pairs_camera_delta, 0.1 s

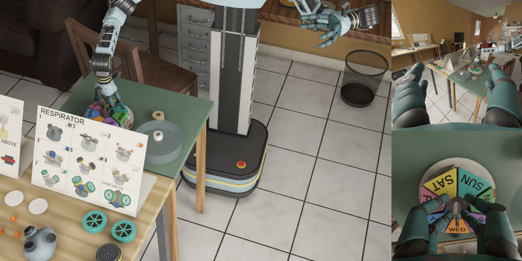R -352 -101 2036, 0 70 71, 84 39 -38, 26, tips 19 -21 131, 19 21 131, -19 14 133, -19 -13 133. L 408 -345 1754, -94 29 -18, -33 -66 68, 112, tips 19 66 131, 19 -66 131, -19 -66 131, -19 66 131. Base. Camera 1451, 0 -70 -71

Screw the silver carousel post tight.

R: position x=+8 y=+9 z=-7 rotation rx=-0.3 ry=+27.9 rz=+28.0 thumb thumb_x=+0 thumb_y=-1 thumb_z=+0 index index_x=+0 index_y=+0 index_z=+0 middle middle_x=+0 middle_y=-12 middle_z=-4 ring ring_x=+0 ring_y=+11 ring_z=-4 | L: position x=+0 y=+0 z=+0 | base forward=+0 left=+0 turn_left=+0.0
